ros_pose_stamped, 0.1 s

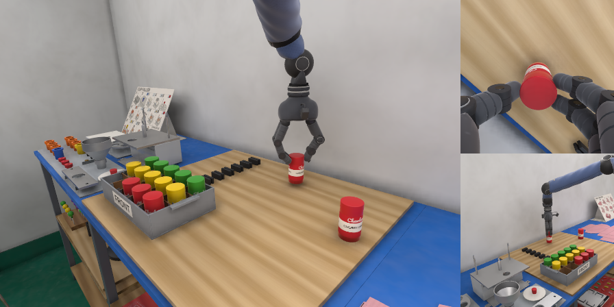R 947 -64 106, 0 0 -100, -82 57 0, 36, tips 0 -30 176, 15 29 178, -15 28 177. Base. Camera 373 -635 388, 49 81 -32, 85 -53 -5
pose: {position: {x: 0.9469, y: -0.0637, z: 0.1064}, orientation: {x: -0.463, y: 0.886, z: -0.001, w: 0.001}}
gripper: {position: 0.0365}
thumb: {thumb_x: 0.0000, thumb_y: -0.0305, thumb_z: 0.1760}
index: {index_x: 0.0152, index_y: 0.0285, index_z: 0.1776}
middle: {middle_x: -0.0152, middle_y: 0.0284, middle_z: 0.1774}
base: {forward: 0.0000, left: 0.0000, turn_left: 0.000}

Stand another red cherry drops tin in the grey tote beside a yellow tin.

pose: {position: {x: 0.9050, y: -0.0456, z: 0.1273}, orientation: {x: -0.463, y: 0.886, z: 0.000, w: 0.000}}
gripper: {position: 0.0214}
thumb: {thumb_x: 0.0000, thumb_y: -0.0186, thumb_z: 0.1727}
index: {index_x: 0.0152, index_y: 0.0181, index_z: 0.1750}
middle: {middle_x: -0.0152, middle_y: 0.0197, middle_z: 0.1752}
base: {forward: 0.0000, left: -0.0001, turn_left: 0.000}
